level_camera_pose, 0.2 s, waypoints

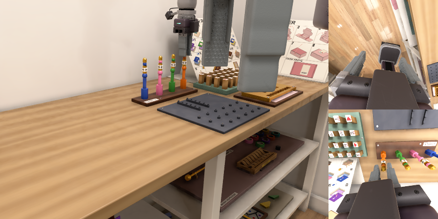R 82 160 1106, 1 100 0, -58 1 -81, 22. L 66 49 273, 0 100 0, -15 0 99, 94. Base. Camera 303, 1 33 94, 100 -3 0
R520540527501600500442501419022 L516512318500600500485500599094 B500500500

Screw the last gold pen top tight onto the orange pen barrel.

R520540527501600500442501418025
